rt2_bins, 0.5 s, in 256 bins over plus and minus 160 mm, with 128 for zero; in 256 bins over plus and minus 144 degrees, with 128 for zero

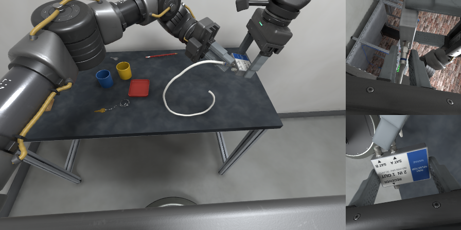R 491 -228 1044, -1 21 -98, 100 -1 -1, 74. L 486 -173 1051, -70 -66 -27, -15 -23 96, 18. Camera 122 -5 1342, 57 -3 -82, -6 -100 0

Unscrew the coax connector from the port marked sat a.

0 128 128 128 128 128 128 105 128 131 129 140 76 107 212
